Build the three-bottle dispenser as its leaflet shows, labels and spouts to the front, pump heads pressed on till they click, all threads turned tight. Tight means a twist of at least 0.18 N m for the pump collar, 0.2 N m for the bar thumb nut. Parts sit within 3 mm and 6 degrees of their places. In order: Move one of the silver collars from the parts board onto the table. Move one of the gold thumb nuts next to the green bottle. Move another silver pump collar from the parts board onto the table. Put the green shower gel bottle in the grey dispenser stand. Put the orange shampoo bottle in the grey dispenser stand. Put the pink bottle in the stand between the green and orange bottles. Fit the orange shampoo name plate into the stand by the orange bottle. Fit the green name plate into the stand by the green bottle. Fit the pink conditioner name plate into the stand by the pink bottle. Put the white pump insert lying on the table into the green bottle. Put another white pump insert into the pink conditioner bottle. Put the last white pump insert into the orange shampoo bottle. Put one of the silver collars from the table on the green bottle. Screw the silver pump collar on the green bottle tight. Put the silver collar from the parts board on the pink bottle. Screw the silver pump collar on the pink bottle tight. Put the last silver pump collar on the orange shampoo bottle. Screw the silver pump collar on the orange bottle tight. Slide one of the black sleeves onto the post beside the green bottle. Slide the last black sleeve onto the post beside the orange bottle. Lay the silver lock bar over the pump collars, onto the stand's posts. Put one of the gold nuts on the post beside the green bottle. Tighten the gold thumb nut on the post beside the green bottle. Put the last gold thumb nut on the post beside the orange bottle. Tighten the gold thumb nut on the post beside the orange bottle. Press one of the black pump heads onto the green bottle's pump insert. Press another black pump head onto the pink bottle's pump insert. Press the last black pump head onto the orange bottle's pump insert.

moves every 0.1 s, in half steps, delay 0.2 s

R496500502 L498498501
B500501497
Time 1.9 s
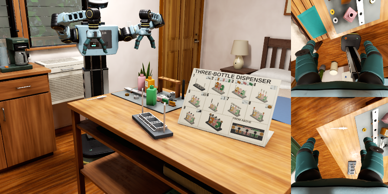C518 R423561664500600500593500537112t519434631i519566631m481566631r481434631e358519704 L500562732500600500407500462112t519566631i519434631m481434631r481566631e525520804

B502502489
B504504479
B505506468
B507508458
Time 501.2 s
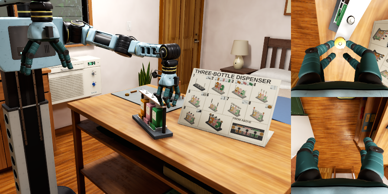C518 R427542451500600500574500567112t519434631i519566631m481566631r481434631e352501465 L526596523500600500575500566025t518522631i519481631m481483631r481517631e476542582

L473498500500652500500t500485495i500519492m500516493r500484493
L471498506500652500500t500487496i500520492m500512495r500488495
L474498511500652500500r500494497
L476498515500652500500m500505498r500495498e503506523
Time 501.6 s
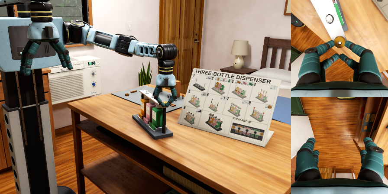C518 R427542451500600500574500567112t519434631i519566631m481566631r481434631e352501465 L522596522500600500599500489020t518518631i519482631m481493627r481506627e476542584

L481498519500652500500
L484498522500652500500
L491498525500652500500
L495498525500652500500
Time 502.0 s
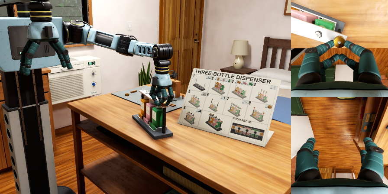C518 R426542451500600500574500567112t519434631i519566631m481566631r481434631e352500465 L518596524500600500558500419020t518517631i519481631m481494627r481506627e477543589

L501498524500652500500
L506498524500652500500
L511498521500652500500
L514496518500644500500
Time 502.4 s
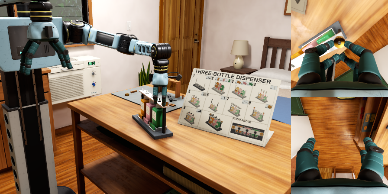C518 R426542451500600500574500567112t519434631i519566631m481566631r481434631e352501465 L518596528500600500479500402020t518517631i519481631m481494627r481506627e478542594

L512496510500606500500
hold
L502498499499526498500
hold
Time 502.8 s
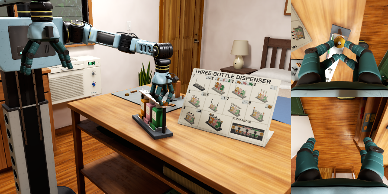C518 R427542451500600500574500567112t519434631i519566631m481566631r481434631e352501465 L520596531500600501420500440020t518518631i519481631m481494627r481506627e479541596

hold
hold
L497498499500500500500
hold
hold
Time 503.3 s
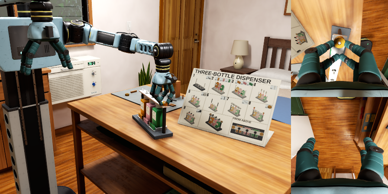C518 R427542452500600500574500567112t519434631i519566631m481566631r481434631e352501465 L520596532500600500416500446020t518518631i519481631m481494627r481506627e479541596

hold
Lt500491497i500517494m500504498r500496498
Lt500496499i500507498m500502499r500498499
Lt500501500i500499500m500499500r500501500
Lt500503500i500497500m500497500r500503500
Lt500505500i500496500m500495501r500505501
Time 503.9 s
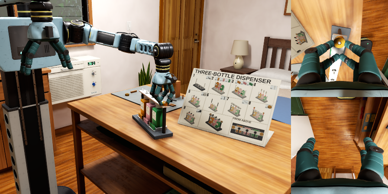C518 R427542451500600500574500567112t519434631i519566631m481566631r481434631e352501465 L520596532500600500416500446021t518518631i519481631m481493627r481506627e479541597

Lt500507500i500494500m500489502r500511502
Lt500504500m500488503r500513503
Li500499500m500489503r500512503
Lm500492502r500508502
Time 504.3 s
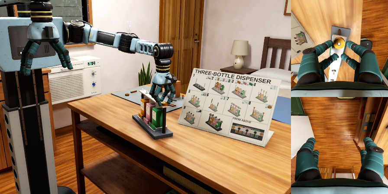C518 R427542451500600500574500567112t519434631i519566631m481566631r481434631e352501465 L520596531500600500416500446033t518524631i519475631m481486628r481513628e479541596

hold
Lr500503501
L497484499
L496466497500498500500m500499500
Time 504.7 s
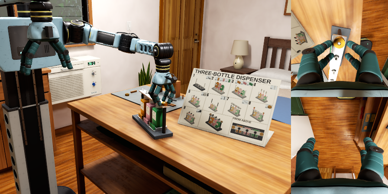C518 R426542451500600500574500567112t519434631i519566631m481566631r481434631e352500465 L520596531500600500416500446034t518525631i519475631m481477631r481523631e479541597

L495464494500474500500
L489474492500440500500
L487488489500412500500
L486496487499398498500
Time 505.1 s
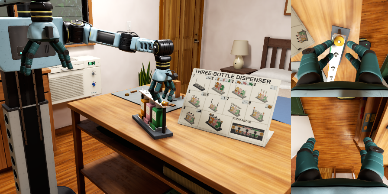C518 R427542451500600500574500567112t519434631i519566631m481566631r481434631e352500465 L520592531500600500420500440034t518525631i519475631m481476631r481524631e479540596

L488498486499394498500
L490500485500394500500
L492512488500418500500
L495528494500450500500
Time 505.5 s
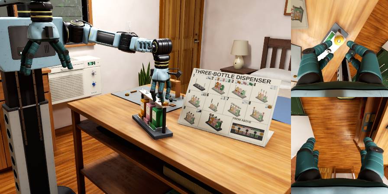C518 R427542451500600500574500567112t519434631i519566631m481566631r481434631e352501465 L518591529500600500462500407034t518525631i519475631m481476631r481524631e479540595

L496530497
hold
L496508502
hold
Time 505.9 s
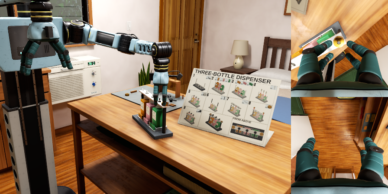C518 R427542451500600500574500567112t519434631i519566631m481566631r481434631e352500465 L518595527500600500490500400034t518525631i519475631m481476631r481524631e478542593

hold
hold
L496498502500502500500t500496500i500505499m500503500r500496500
L496498505500510500500t500490500i500506499m500510500r500495500
L498498510500540500500t500495500i500506500r500495500
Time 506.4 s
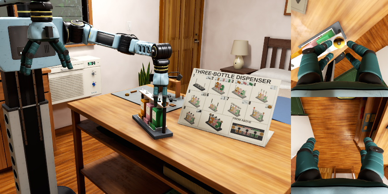C518 R426542451500600500574500567112t519434631i519566631m481566631r481434631e352500465 L518596528500600500491500400034t518525631i519475631m481476631r481524631e478542593

L500498513500572500500t500495500i500505500m500504500r500495500
L502498517500598500500t500501500i500499500m500503500r500495500
L505498518500608500500t500498499i500502499m500501500r500499499
L508498516500612500500t500494498i500509497m500508498r500493498
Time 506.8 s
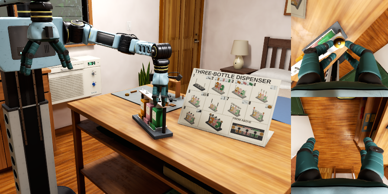C518 R426542451500600500574500567112t519434631i519566631m481566631r481434631e352500465 L518596528500600500474500403024t518519631i519479632m481484631r481519631e478542595

L509498513500608500500t500489496i500516495m500513495r500488495
L507498510500580500500t500487495i500519493m500516493r500484493
Lr500488495
L499498503500520500500i500519493
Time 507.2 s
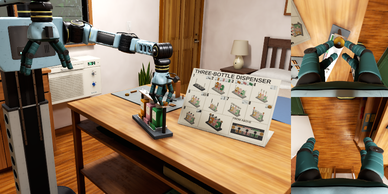C518 R427542451500600500574500567112t519434631i519566631m481566631r481434631e352501465 L519596531500600500424500435021t518517631i519481631m481490629r481512629e479541596

Lm500507497
hold
hold
Lt500491497i500514495m500505498r500495498
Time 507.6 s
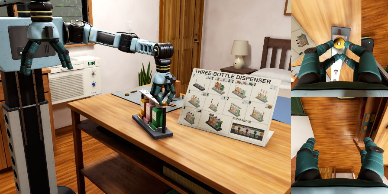C518 R427542451500600500574500567112t519434631i519566631m481566631r481434631e352500465 L520596531500600500412500452020t518517630i519481631m481495627r481507627e479541597

Lt500497499i500505498m500502499r500498499
Lt500501500i500499500m500499500r500501500
Lt500503500i500497500m500497500r500503500
Lt500505500i500495500m500495500r500505500
Lt500507500i500493500m500486502r500511502
Lt500504500i500496500m500486503r500512503
Li500499500m500487503r500511503
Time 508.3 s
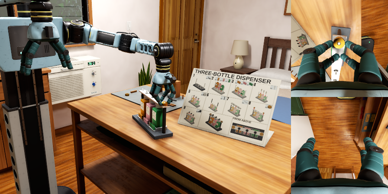C518 R427542451500600500574500567112t519434631i519566631m481566631r481434631e352500465 L520596531500600500412500452028t518521631i519477631m481491628r481511628e479541597

Li500502500
Lm500495501r500504501
L496494502i500501500
L496480502
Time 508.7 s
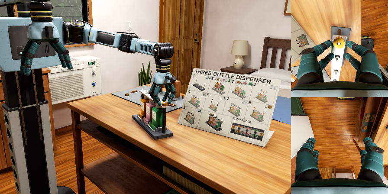C518 R427542451500600500574500567112t519434631i519566631m481566631r481434631e352500465 L520596531500600500412500452033t518524631i519475631m481478631r481523631e479541597

L496466500497494499500r500501500
L494468497498464501500
L487478493500428500500
L486490489500402500500
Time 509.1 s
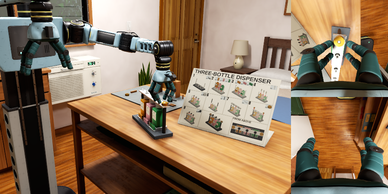C518 R427542451500600500574500567112t519434631i519566631m481566631r481434631e352500465 L520593531500600500413500450033t518524631i519475631m481476631r481524631e479540597

L486496487500388500500
L487498484500384500500
L490502485500388500500
L492516488500418500500
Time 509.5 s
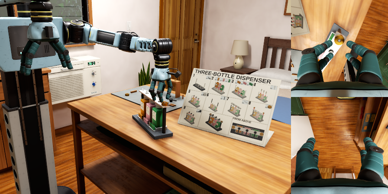C518 R427542451500600500574500567112t519434631i519566631m481566631r481434631e352501465 L519591530500600500449500414033t518524631i519475631m481476631r481524631e479540596

L495530494
L496528497
hold
hold
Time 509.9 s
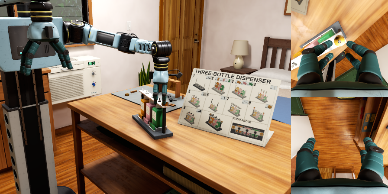C518 R426542451500600500574500567112t519434631i519566631m481566631r481434631e352500465 L518594528500600500490500401033t518524631i519475631m481476631r481524631e478541594

hold
hold
L496498502500504500500t500495500i500506500m500506500r500494500
L496498502500512500500t500499501i500502500m500502500r500498500
L499498507500540500500t500496499i500508498m500508498r500492498
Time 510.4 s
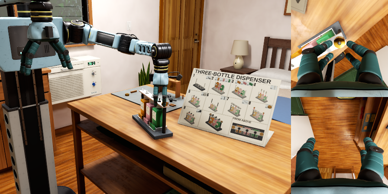C518 R426542451500600500574500567112t519434631i519566631m481566631r481434631e352500465 L518596528500600500491500400033t518524631i519476631m481476631r481524631e478542594

L499498512500572500500t500496500i500505500m500505500r500495500
L504498516499596498500
L506498515499608498500t500497501i500498501m500503501r500497501
L508498516500614500500t500499500i500503499m500501500r500498500
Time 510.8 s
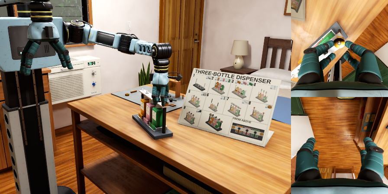C518 R427542451500600500574500567112t519434631i519566631m481566631r481434631e352500465 L518596529500600500467500406023t518519631i519480631m481483630r481518630e478542595

L509500513500610500500t500494498i500511496m500508497r500492497
L507498510500580500500t500490496i500519493m500514494r500486494
L503498505t500490496i500520493m500514494r500486494
Lt500489496i500520493m500511495r500489495
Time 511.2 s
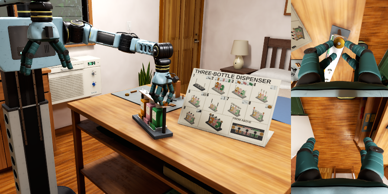C518 R427542451500600500574500567112t519434631i519566631m481566631r481434631e352501465 L520596531500600500419500441022t518518631i519480631m481487630r481513630e479541596

Lt500488496m500507497r500493497
hold
hold
hold
